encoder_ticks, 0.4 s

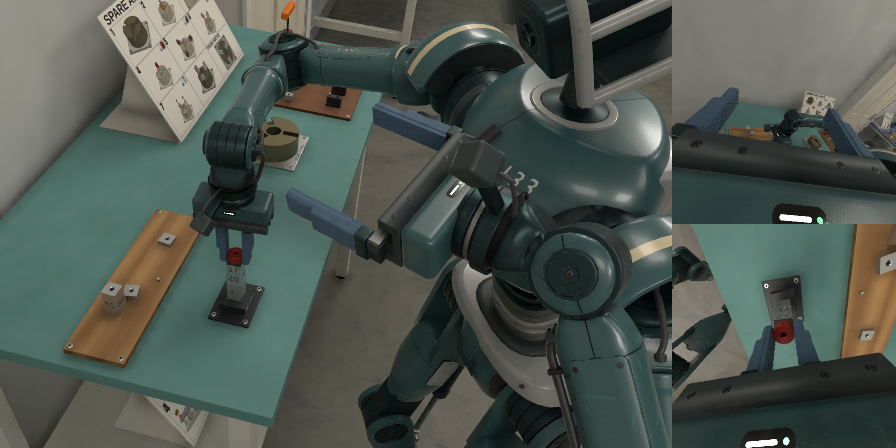R joints 68 48 -73 117 -102 97 1, 396 -184 121, -1 1 -100, 90 -44 -1, 25. L joints 66 62 -16 140 -91 52 42, 348 111 522, 57 -82 -7, -79 -57 23, 110. Torso joints 480. Base. Camera 512 521 852, -27 -68 -68, -95 29 9
2822,2600,1218,3377,885,3147,2063,25,2804,2752,1863,3639,1018,2643,2529,110,480,0,0,2048

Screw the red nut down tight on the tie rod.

2803,2593,1241,3372,877,3159,2661,21,2805,2751,1862,3638,1017,2643,2528,110,480,0,0,2048
